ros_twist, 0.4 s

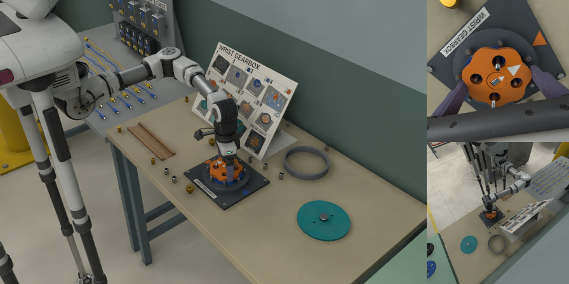R 555 -384 53, 0 0 -100, 44 90 0, 108. Base. Camera -139 -1209 998, 49 62 -62, 78 -63 -2

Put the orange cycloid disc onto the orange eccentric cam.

twist: {linear: {x: 0.000, y: 0.000, z: 0.032}, angular: {x: 0.00, y: 0.00, z: -0.01}}
gripper: {position: 0.110}
cmd_vel: {linear: {x: 0.000, y: 0.000}, angular: {z: 0.000}}
